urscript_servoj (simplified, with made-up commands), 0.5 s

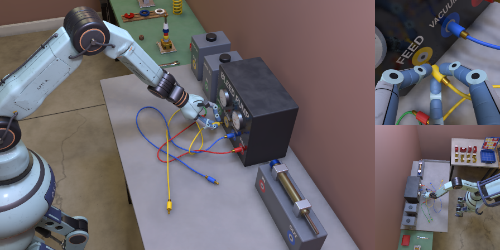R joints -19 40 100 -116 26 -70, 647 131 911, 73 -14 -67, -68 -34 -66, 14, tips 0 -18 147, 14 3 146, -12 4 146. Torso joints 278. Base. Camera 363 -894 1931, 13 70 -70, 99 -17 1
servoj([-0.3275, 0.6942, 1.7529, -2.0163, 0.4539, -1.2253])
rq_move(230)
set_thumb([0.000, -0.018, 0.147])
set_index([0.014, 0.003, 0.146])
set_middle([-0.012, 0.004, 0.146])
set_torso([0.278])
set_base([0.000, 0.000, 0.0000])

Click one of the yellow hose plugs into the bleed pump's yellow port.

servoj([-0.3253, 0.7271, 1.6691, -1.8977, 0.4366, -1.3553])
rq_move(255)
set_thumb([0.000, -0.017, 0.146])
set_index([-0.003, 0.002, 0.139])
set_middle([0.003, 0.002, 0.139])
set_base([0.000, 0.000, 0.0001])
